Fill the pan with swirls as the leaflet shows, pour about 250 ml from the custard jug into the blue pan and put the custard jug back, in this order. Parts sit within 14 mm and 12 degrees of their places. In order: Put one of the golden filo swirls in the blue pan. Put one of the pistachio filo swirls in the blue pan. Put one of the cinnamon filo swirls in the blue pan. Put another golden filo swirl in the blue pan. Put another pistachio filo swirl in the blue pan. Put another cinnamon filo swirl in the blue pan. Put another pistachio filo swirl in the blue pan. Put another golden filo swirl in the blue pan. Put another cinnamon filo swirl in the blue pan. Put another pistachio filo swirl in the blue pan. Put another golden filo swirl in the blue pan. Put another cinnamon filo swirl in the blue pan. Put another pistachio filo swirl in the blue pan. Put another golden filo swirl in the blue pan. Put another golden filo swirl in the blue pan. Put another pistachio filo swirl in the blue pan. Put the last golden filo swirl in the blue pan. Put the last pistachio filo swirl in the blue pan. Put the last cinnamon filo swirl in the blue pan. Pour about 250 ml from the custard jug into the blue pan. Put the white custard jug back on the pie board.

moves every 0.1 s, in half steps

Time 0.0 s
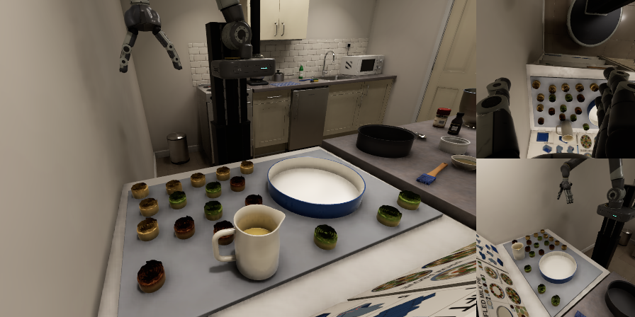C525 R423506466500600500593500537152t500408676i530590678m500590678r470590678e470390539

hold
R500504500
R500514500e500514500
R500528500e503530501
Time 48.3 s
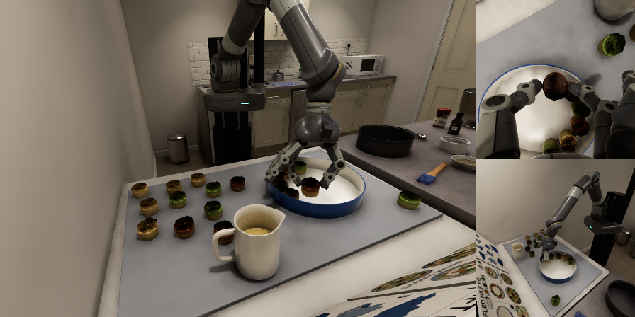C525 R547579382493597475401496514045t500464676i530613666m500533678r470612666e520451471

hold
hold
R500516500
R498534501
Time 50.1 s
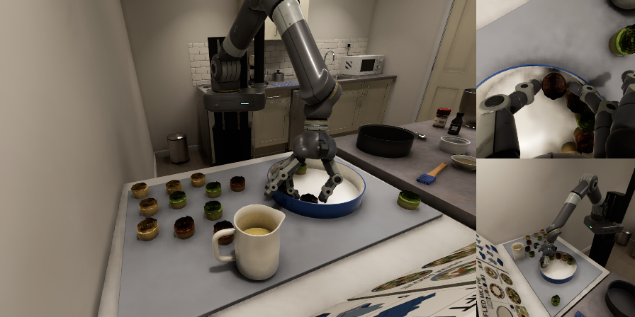C525 R547589382493597475401497514051t500461676i530613666m500535678r470613666e523456468

R462450498504492500500i500506495r500507495
R428456497508484499500t500498500i500508494r500508494
R405474496510480498500i500508494r500508494e412474486
R394490494513478499500i500505495r500506495
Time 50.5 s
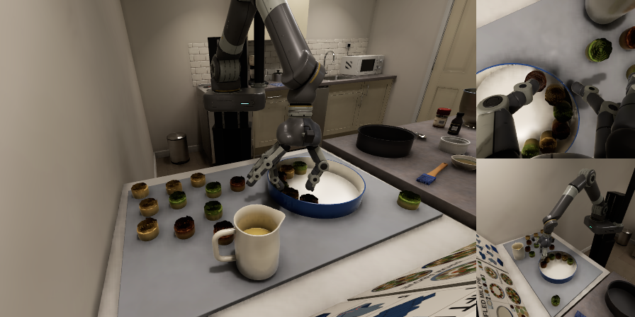C525 R533580382496598479400496503057t500459676i530622659m500539678r470620660e510449468

R392500495513476501500i500502498
R394502494513476501500i500503498
R392500495513476501500i500503497r500501499
R392500495513476501500i500503497
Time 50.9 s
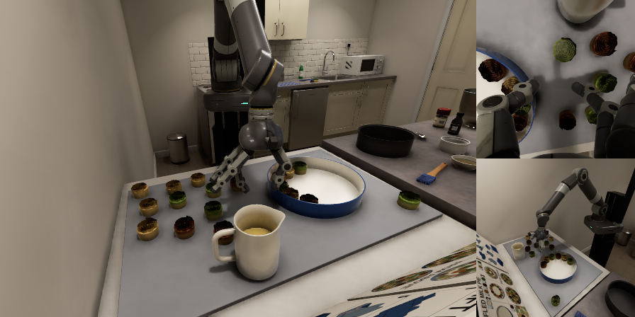C525 R509580381498599488401496484057t500459676i530623658m500539678r470624657e493449464

R392500495512478502500
R394502494512478502500
R401516495512478504500
R414532496510482504500
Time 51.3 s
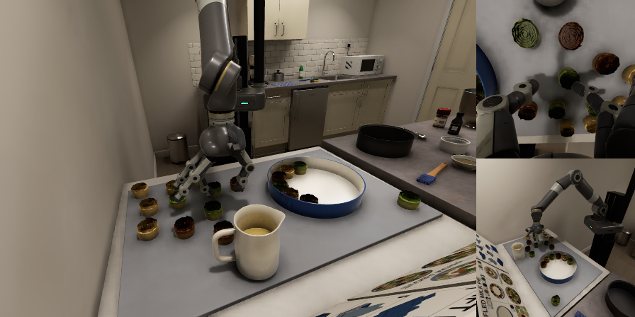C525 R486582379498600496406497466057t500459676i530624657m500539678r470624657e480453460

R449544497505488502500e468532479
R482546499
R498528501
hold
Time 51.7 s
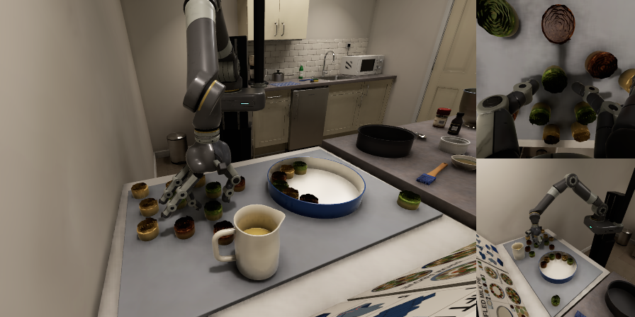C525 R479590379497600499408497461057t500459676i530624657m500539678r470624657e475458456

hold
hold
R498516501t500504500m500496500
R498530501m500495500
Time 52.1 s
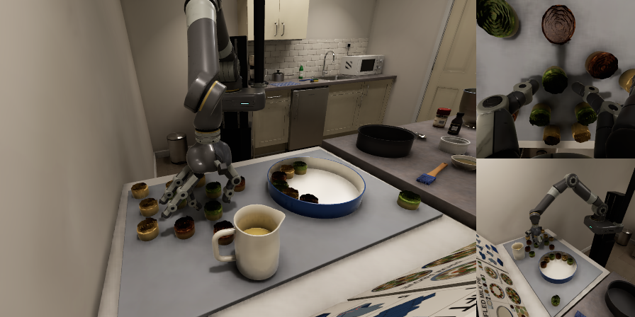C525 R479591379497600498408497462056t500459676i530624657m500539678r470624657e476459456

R500522500t500505500m500495500
R500504500t500504500m500495500
R500496500t500501500i500499501m500497500r500499501
R500492500t500501500i500495504m500496499r500497503
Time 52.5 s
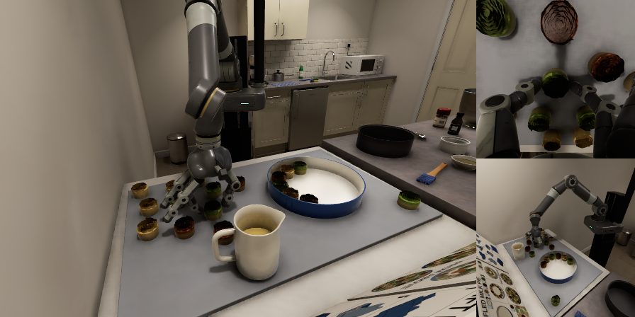C525 R479594379497600498408497462050t500462676i530624657m500535678r470624657e476460455

R500474500t500503500i500493506m500495499r500496504
R503452501i500492506r500494505
R520428501i500494505m500496499r500493506
R544420501
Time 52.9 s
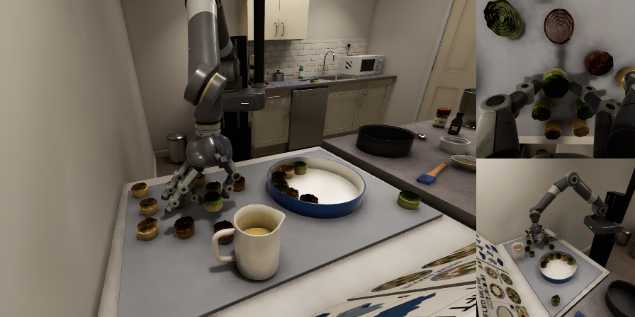C525 R481584379497600498408496462048t500463676i530616664m500534678r470618662e477455459

R574442500i500497502r500495503
R598474501r500498501
R608494499r500498501
R610498498e546510492
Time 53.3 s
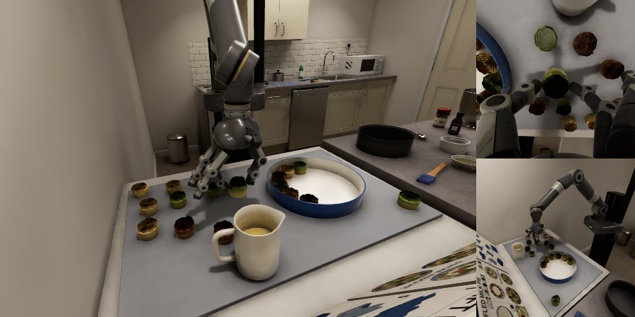C525 R497576379497600498408496462048t500463676i530613666m500534678r470614665e487451461

R608500499
R608500501
R610500500
R608500501
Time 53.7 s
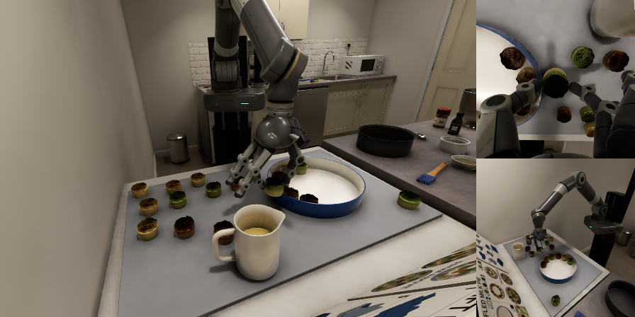C525 R525576379497600498408496462047t500463676i530613666m500534678r470613666e498455460

R608500501
R608500501
R608502499
R601506500
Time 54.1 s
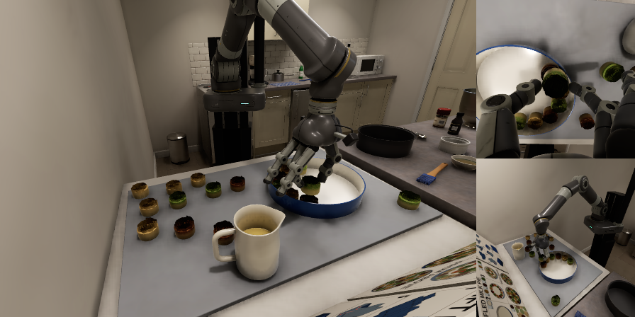C525 R549576380497600499408496462047t500463676i530613666m500533678r470613666e511461458

R578514500e537534489
R548520502
R522514500
hold
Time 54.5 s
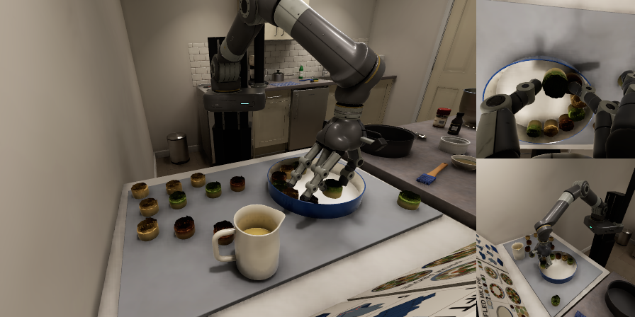C525 R561579380496600499408496462047t500463676i530613666m500533678r470613666e517467457

hold
R498500501
R500504500
R500516500
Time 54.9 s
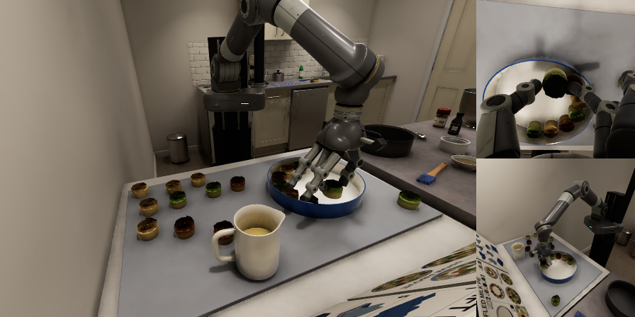C525 R561579380497600498408496462047t500463676i530613666m500533678r470613666e517467457

R498530501
R498542501
R500544500
R500536500
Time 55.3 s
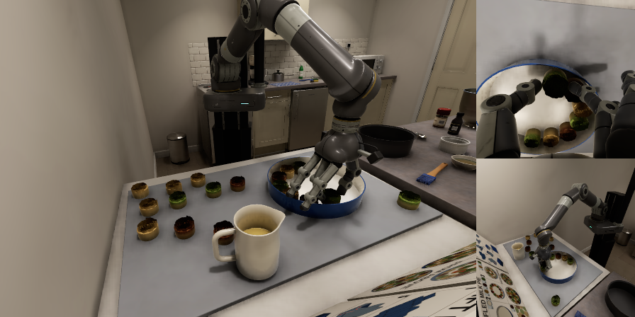C525 R561588380497600499408496462047t500463676i530613666m500533678r470613666e518471455

R500526500
R498512501
hold
hold
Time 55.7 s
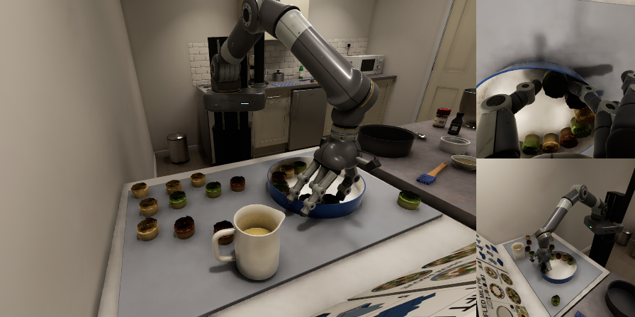C525 R561591380497600498408496462047t500463676i530613666m500533678r470613666e518473454

R500500500
Rm500498500
Rt500501500m500499500
R500500500t500499500m500501500
Rt500497500m500502500
R500494500t500496500m500504500
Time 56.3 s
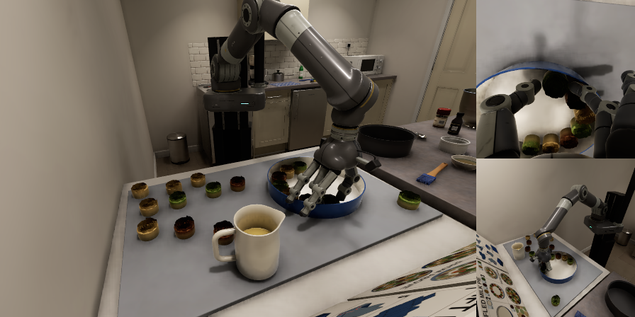C525 R561591380497600498408496462050t500462676i530613666m500535678r470613666e519473454

R500476500t500496500m500504500
R493458503t500497500i500504497r500504497
R469450515500496500500i500508494m500502500r500508494
R443454525500492500500i500509493r500509493
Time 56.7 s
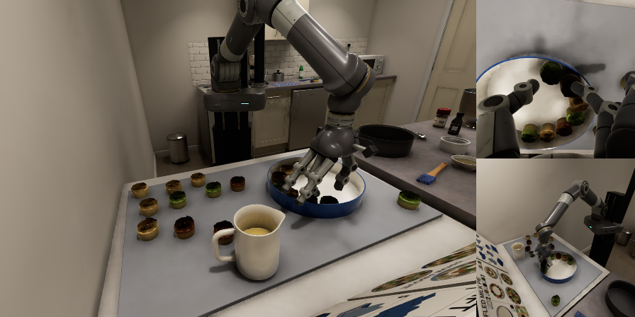C525 R557583382497600498409496460056t500459676i530618662m500538678r470618662e516466457

R420472533502488499500i500507494m500501500r500507495
R410490539503486501500i500505496r500504497
R406500541503486501500r500502498e441454520
R408500540500486500500e439458521
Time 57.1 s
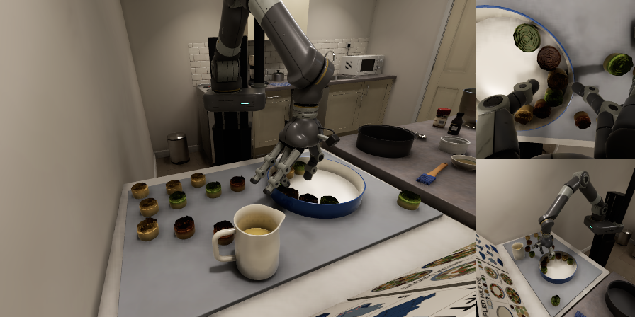C525 R537580390497600498413496450057t500459676i530625657m500539678r470623659e504454462

R406500541500486500500r500501499
R406498541503486501500r500503497
R408498540503488501500r500503497
R408500540500488500500r500504496
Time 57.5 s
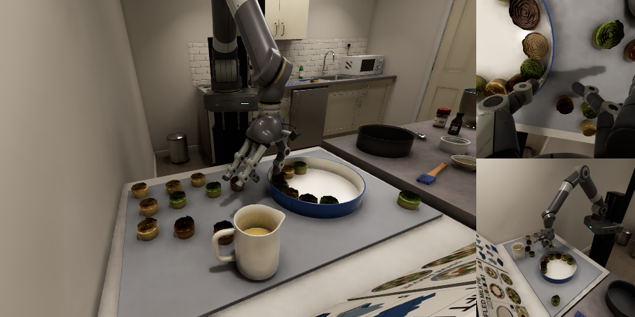C525 R516580399497600497419496441057t500459676i530625657m500539678r470621661e492445468

R406500541500486500500
R405500541503486501500
R406500539503486501500
R407500538501486502500
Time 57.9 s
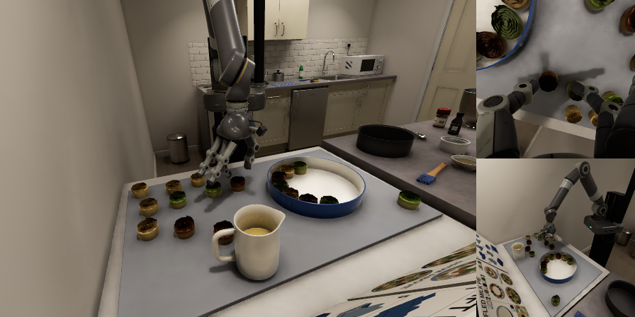C525 R495580408498600497427496432057t500459676i530625657m500539678r470621660e481439474

R409500542501488502500
R407500542500488500500e449484529
R406500539502486499500
R406502539503486501500
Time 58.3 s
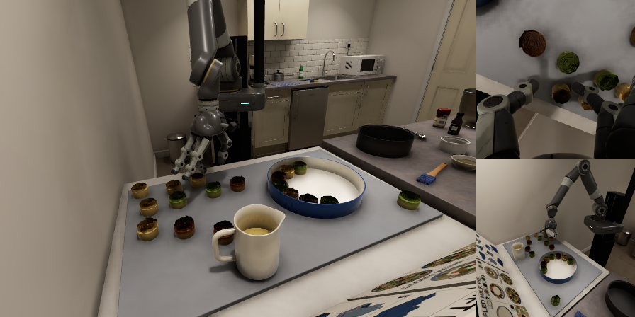C525 R474580417498600497434497425057t500459676i530625657m500539678r470621660e471436481

R417518536500488500500
R430534531500490500500
R457544517
R485544506501498502500
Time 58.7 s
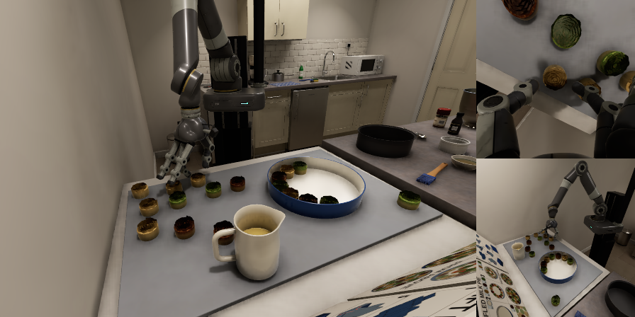C525 R461588422498600497439497421057t500459676i530625657m500539678r470621660e463437481

R498526501
hold
R500498500
hold
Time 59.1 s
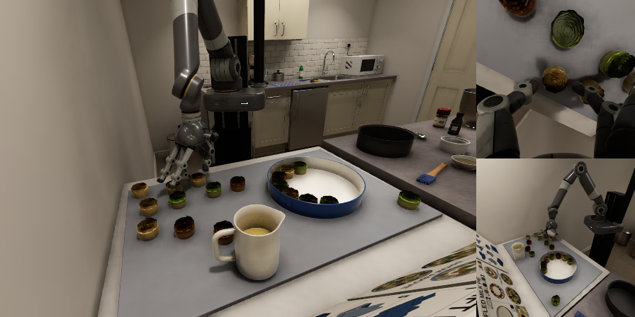C525 R461590422498600497439496421057t500459676i530625657m500539678r470621660e463439479

hold
hold
R500516500t500505500m500495500r500503497
R501528502
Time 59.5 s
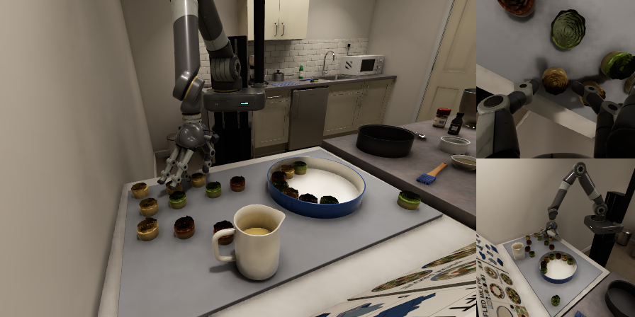C525 R461592422498600497439496421053t500461676i530625657m500537678r470621660e463440478

R500520500t500505500
Rt500501500m500500501r500504496
R501498502t500502499i500498502m500496499r500503497
R500492500i500494505r500501499
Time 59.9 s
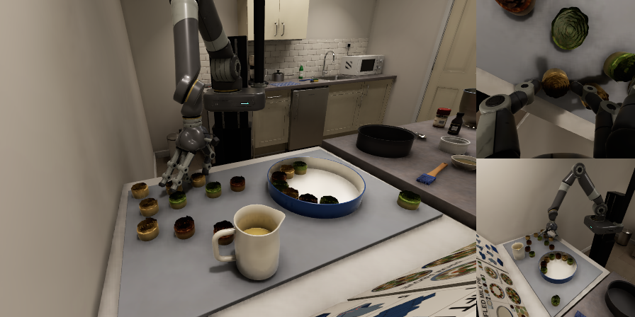C525 R461594422498600497439496421050t500462676i530624658m500536678r470620662e463441476

R500474500t500503500m500495499r500500499
R504452498t500503500r500500499
R519430494i500495504r500501499
R540422488i500495504
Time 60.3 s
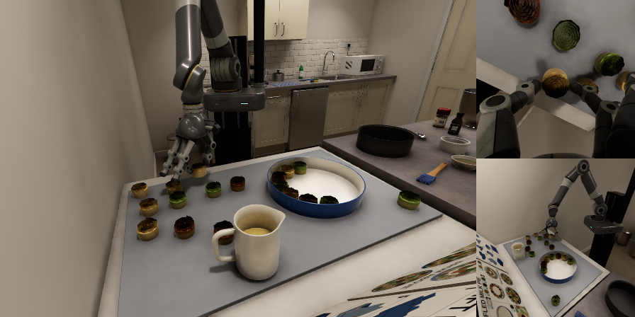C525 R463584421498600497439496421049t500463676i530618663m500535678r470615665e465435483

R571444477e528482521
R593474468
R602492465
R604498464
